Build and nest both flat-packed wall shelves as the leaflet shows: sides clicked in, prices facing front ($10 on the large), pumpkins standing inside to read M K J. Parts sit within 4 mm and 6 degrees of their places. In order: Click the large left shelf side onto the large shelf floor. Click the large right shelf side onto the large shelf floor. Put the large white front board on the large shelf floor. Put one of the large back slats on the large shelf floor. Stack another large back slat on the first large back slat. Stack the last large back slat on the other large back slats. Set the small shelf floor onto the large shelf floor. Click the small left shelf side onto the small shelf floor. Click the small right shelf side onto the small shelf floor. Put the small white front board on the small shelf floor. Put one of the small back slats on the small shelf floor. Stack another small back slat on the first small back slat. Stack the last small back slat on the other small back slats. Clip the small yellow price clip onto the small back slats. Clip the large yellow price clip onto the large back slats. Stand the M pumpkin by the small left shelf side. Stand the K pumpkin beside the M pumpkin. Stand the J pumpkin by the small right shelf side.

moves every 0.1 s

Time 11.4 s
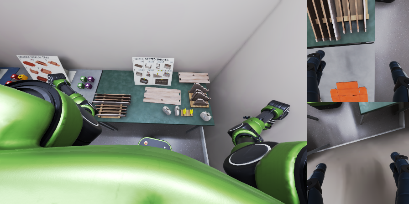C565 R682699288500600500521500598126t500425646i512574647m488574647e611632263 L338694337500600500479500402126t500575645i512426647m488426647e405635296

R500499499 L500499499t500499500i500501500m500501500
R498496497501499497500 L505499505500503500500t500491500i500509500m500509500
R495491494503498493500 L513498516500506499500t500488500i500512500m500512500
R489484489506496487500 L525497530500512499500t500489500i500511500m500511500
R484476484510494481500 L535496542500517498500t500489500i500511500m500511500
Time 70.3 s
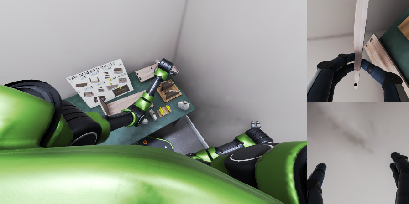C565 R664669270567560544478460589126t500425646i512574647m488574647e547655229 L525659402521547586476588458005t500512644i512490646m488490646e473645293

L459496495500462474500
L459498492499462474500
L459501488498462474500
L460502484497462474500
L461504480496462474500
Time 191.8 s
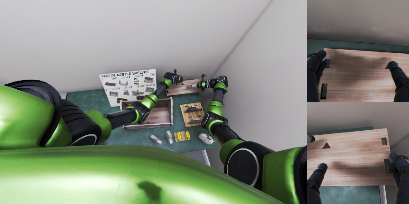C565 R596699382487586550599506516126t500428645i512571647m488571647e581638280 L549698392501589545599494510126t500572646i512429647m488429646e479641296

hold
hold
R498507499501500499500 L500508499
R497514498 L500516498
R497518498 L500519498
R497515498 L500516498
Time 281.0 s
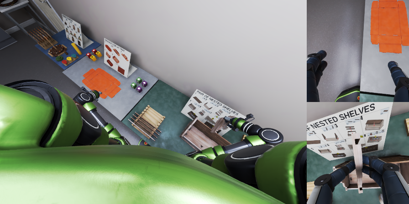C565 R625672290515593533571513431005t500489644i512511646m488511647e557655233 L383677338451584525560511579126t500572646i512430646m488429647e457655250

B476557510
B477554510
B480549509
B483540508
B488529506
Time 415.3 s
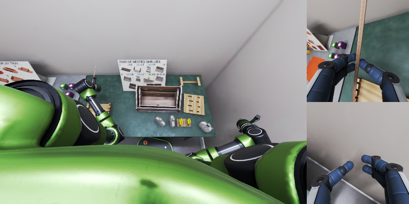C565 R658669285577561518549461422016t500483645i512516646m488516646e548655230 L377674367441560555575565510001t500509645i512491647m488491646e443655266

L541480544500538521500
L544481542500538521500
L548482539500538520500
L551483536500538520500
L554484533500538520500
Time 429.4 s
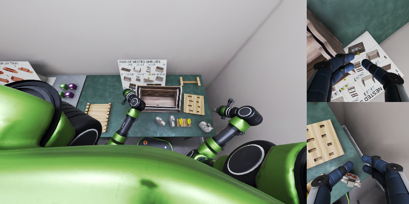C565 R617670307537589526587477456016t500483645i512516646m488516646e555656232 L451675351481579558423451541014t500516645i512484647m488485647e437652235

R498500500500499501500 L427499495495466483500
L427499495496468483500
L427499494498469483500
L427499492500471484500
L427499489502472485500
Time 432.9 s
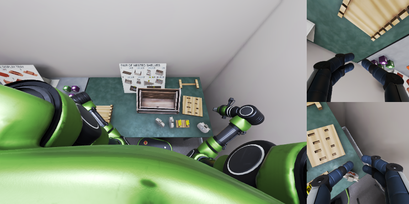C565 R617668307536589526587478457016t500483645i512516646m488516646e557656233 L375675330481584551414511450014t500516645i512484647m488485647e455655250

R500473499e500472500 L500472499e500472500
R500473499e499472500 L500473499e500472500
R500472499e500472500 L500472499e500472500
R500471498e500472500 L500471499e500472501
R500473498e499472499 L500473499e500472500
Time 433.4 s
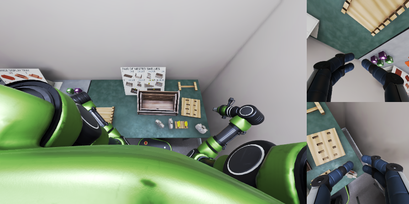C565 R617668307536590526587478457016t500483645i512516646m488516646e557656233 L375675330481584551414511450014t500516645i512484647m488485647e455655250

R500478499e497472497 L500478499e501472499
R500486499e497480497 L500486499e501480499
hold
hold
hold
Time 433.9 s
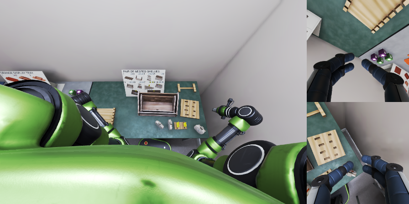C565 R617670307536589526587478457016t500483645i512516646m488516646e556656233 L375677330481584551414511450014t500516645i512484647m488485647e455655250

R493510498498498501500
R485522497496495503500
R474537496493492505500
R467547496492490506500
R463554495491489507500
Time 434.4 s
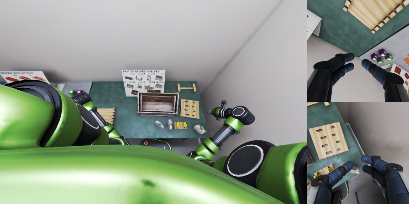C565 R610680307530592523591479464016t500483645i512516646m488516646e553655230 L375677330481584551414511450014t500516645i512484647m488485647e455655250

R461557495490488507500
R460559495490487507500
R460559495490487508500
R460559495490488508500
R460559495490488508500
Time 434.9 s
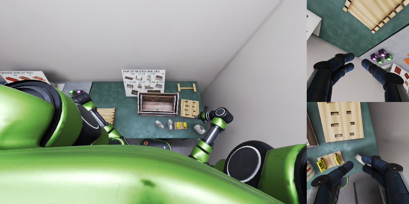C565 R594704305518597514597485483016t500483645i512516646m488516646e551655225 L375677330481584551414511450014t500516645i512484647m488485647e455655250

R460559495490488508500
R462557495490488507500
R466550495491489507500
R472541496493491506500
R482526497496494504500
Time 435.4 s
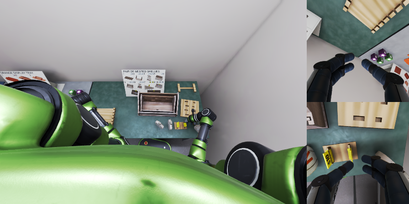C565 R579726303507600502600493500016t500483645i512516646m488516646e553655227 L375677330481584551414511450014t500516645i512484647m488485647e455655250

R491513498
hold
hold
hold
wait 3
R501500499
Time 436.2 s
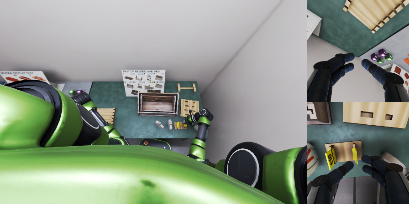C565 R577729303505600501600495503016t500483645i512516646m488516646e554655227 L375677330481584551414511450014t500516645i512484647m488485647e455655250

hold
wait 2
R500507500
R499515500499501500500
R499520499
R500520499
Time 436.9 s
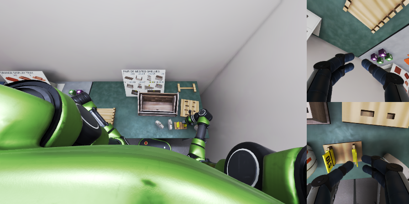C565 R577733303505600500600495502016t500483645i512516646m488516646e554655229 L375677330481584551414511450014t500516645i512484647m488485647e455655250

R500519499
R500517499
R500512499
hold
hold
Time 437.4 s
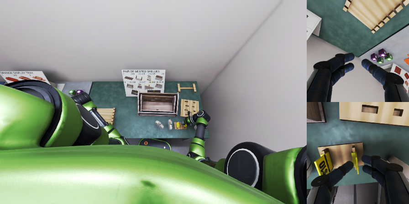C565 R577739303505600500600495502016t500483645i512516646m488516646e555655230 L375677330481584551414511450014t500516645i512484647m488485647e455655250

Rt500504500i500497500m500496500
Rt500505500i500496500
Rt500505500m500496500
Rt500505500i500496500m500496500
Rt500505500i500496500m500496500
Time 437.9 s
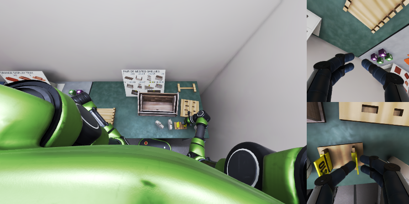C565 R577739303505600500600495502006t500488646i512512646m488512646e555655230 L375677330481584551414511450014t500516645i512484647m488485647e455655250

Rt500505500i500496500m500496500
Rt500505500i500496500m500495500
Rt500500499i500498500m500498500
Rt500505497i500497498m500497498
Rt500510495i500494497m500494497
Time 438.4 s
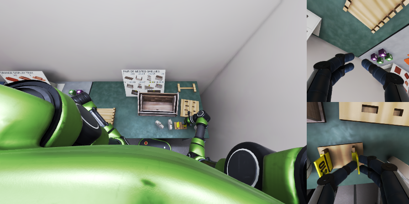C565 R577739303505600500600495502000t500491645i512509646m488509647e555655230 L375677330481584551414511450014t500516645i512484647m488485647e455655250

Rt500514494i500491496m500491496
Rt500512494
Rm500491496
Rt500511495
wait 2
R500487499
R499475499501499500500
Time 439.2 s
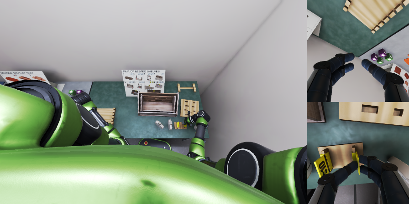C565 R577739303505600500600495502000t500493645i512508646m488508646e555655230 L375677330481584551414511450014t500516645i512484647m488485647e455655250

R497464501504495498500
R493461504508489496500
R487467508513481493500
R482477511517474490500
R480485513520469489500
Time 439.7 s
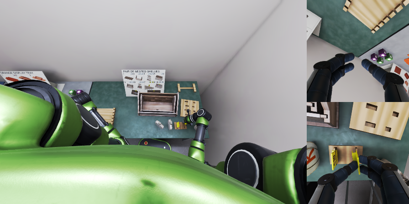C565 R574726306511599513597487518000t500493645i512508646m488508646e552655223 L375677330481584551414511450014t500516645i512484647m488485647e455655250

R479488514522466488500
R479489515522464488500
R479490515521464487500
R479490515520463487500
R480490515520463487500
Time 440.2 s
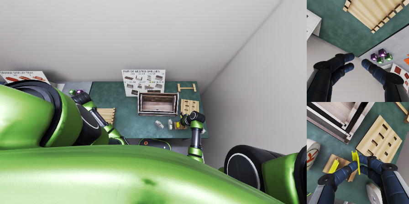C565 R565721313512587547575460554000t500493645i512508646m488508646e552653213 L375677330481584551414511450014t500516645i512484647m488485647e456655250

R480490515519462487500 L500500499
R480490515519461487500
R480490516518461486500
R480490516517461486500
R480490517516460485500
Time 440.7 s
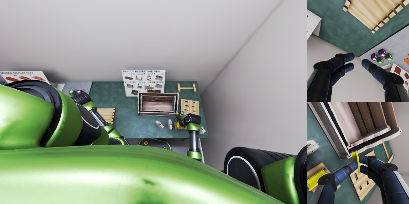C565 R557717320495571570530434569000t500493645i512508646m488508646e553652209 L375677330481584551414511450014t500516645i512484647m488485647e456655250

R481490517515460484500
R481490517515460484500
R481490518515460483500
R481490518514460483500
R481489518513460482500
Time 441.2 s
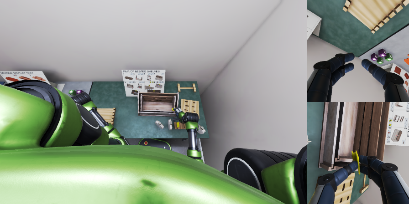C565 R548713328468560574477420555000t500493645i512508646m488508646e555653212 L375677330481584551414511450014t500516645i512484647m488485647e456655250

R481489518512460481500
R480489518512459481500
R480489518511459480500
R480488519511460479500
R480488519511461478500
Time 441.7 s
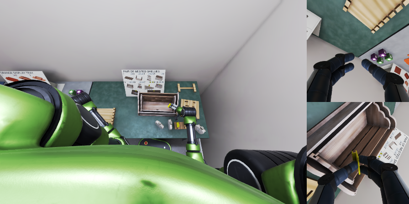C565 R540708335446561559434426516000t500493645i512508646m488508646e556655220 L375677330481584551414511450014t500516645i512484647m488485647e456655250

R480488519510461478500
R480488519510461477500
R479488519510461476500
R479488519510462475500
R478487519510463475500
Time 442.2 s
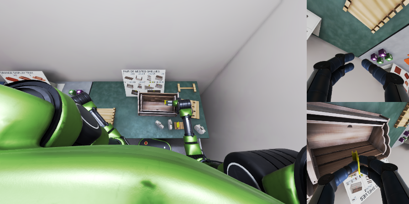C565 R531704343442573536419452466000t500493645i512508646m488508646e557655230 L375677330481584551414511450014t500516645i512484647m488485647e456655250

R479487518509463474500t500510496i500490496m500490496
R478487518509464473500
R478488517509465473500
R478488517510465472500
R478488517510466472500
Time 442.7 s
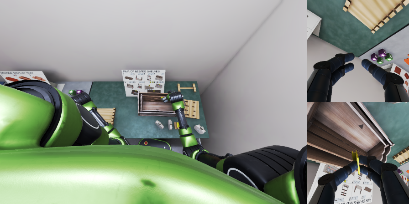C565 R523700350458589520436487424000t500493645i512508646m488508646e555655241 L375677330481584551414511450014t500516645i512484647m488485647e456655249

R478488517510467471500
R477488517510468471500
R477489516510469470500
R479494515510471472500
R482503513509475475500
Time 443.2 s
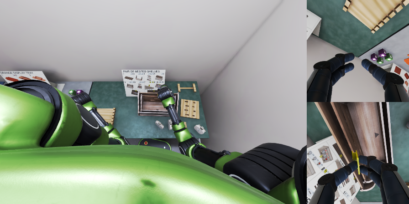C565 R515696357488597521477517404000t500493645i512508646m488508646e550654249 L375677330481584551414511450014t500516645i512484647m488485647e456655249

R488516509507483483500
R493525504
R498522501502496496500
R500513499
hold
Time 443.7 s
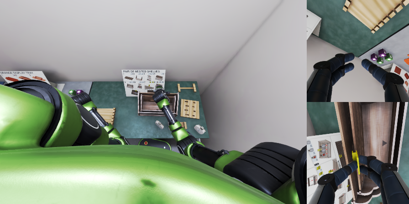C565 R512703360500597525495525403000t500493645i512508646m488508646e548653251 L375677330481584551414511450014t500516645i512484647m488485647e456655249

hold
hold
hold
R501506500498500500500
R502511502496500499500
R502512503
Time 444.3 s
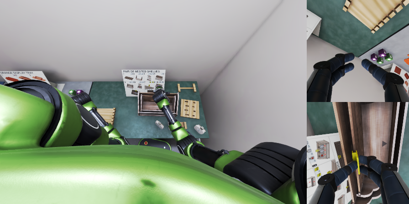C565 R512705360500597524496524403000t500493645i512508646m488508646e548653252 L375677330481584551414511450014t500516645i512484647m488485647e456655249

R501509503497500499500
R501505502496500500500
R501502503495500500500
R501500504492500501500
R501500504490500501500
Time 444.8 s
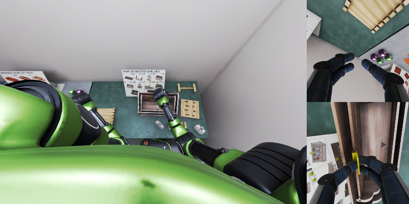C565 R512708362501599517496517402000t500493645i512508646m488508646e546652256 L375677330481584551414511450014t500516645i512484647m488485647e456655249

R501501505489500501500
R501502505488500500500
R501502505488500500500
R501502504488500500500
R501504504488500501500
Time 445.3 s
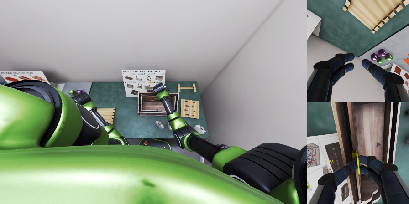C565 R512709363501600501496501400000t500493645i512508646m488508646e544649265 L375677330481584551414511450014t500516645i512484647m488485647e456655249

R501506503489500501500
R501505502492500501500
hold
hold
hold
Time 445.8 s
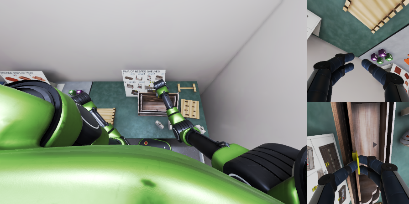C565 R512711364499600490495490401000t500493645i512508646m488508646e542646271 L375677330481584551414511450014t500516645i512484647m488485647e456655249

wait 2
Rt500508496i500493497m500493497
Rt500503499i500498499m500498499
Rt500499500i500501500m500501500
R501499498t500498500i500502500m500502500
Rt500497500i500503500m500503500
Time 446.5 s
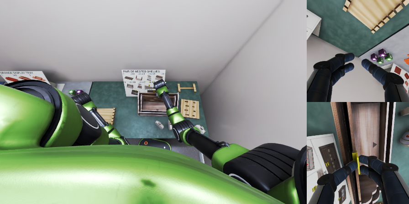C565 R512711364499600491495490401002t500491645i512510646m488510646e542646271 L375677330481584551414511450014t500516645i512484647m488485647e456655249

Rt500496500i500504500m500504500
Rt500495500i500504500
Rt500496500i500502500
hold
Rt500497500
hold
R500499498t500497501
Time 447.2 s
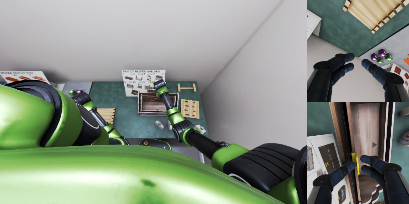C565 R512711364500600490495490401010t500486645i512514646m488514646e542646271 L375677330481584551414511450014t500516645i512484647m488485647e456655249

R500498498
Rt500497501
Rt500497501
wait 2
R501487499
R502475498500502501500t500496501i500502500m500502500
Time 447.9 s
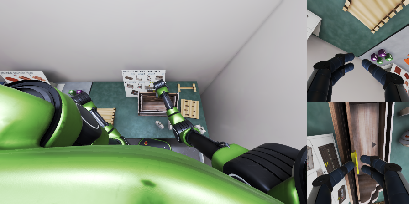C565 R512710364500600491495491401013t500484646i512514646m488514646e542646271 L375677330481584551414511450014t500516645i512484647m488485647e456655249

R505471494498508505500t500498500
R510476489496517511500m500502500
R514487485494526517500t500501499
R517497482493532522500
R519505480492536524500t500501500
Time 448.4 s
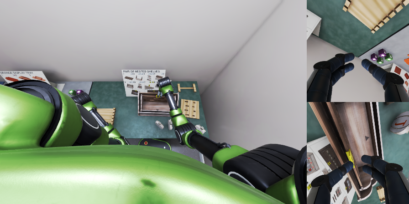C565 R515702360481597488474483405016t500483645i512515646m488516646e546648267 L375677330481584551414511450014t500516645i512484647m488485647e456655249

R519508479492538524500
R519509478491539523500
R519510477491539523500
R519510477490540523500
R518510476490541522500
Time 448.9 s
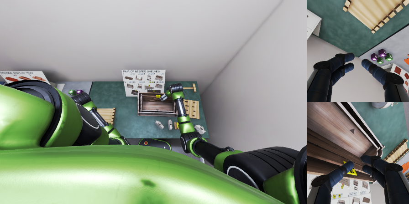C565 R521705352446584497438458433016t500483646i512515646m488516647e553653256 L375677330481584551414511450014t500516645i512484647m488485647e456655249

R518510476490541521500
R518511476489542520500
R518511476489542520500
R518511475488543520500
R517511475488544519500
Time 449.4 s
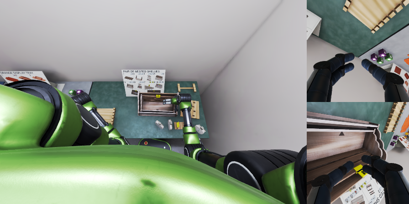C565 R528709343430567524429432482016t500483646i512515646m488516647e557655241 L375677330481584551414511450014t500516645i512484647m488485647e456655249

R517510475487544518500
R516510475487544518500
R516510475486544517500
R516510475485544516500
R516510476485545516500
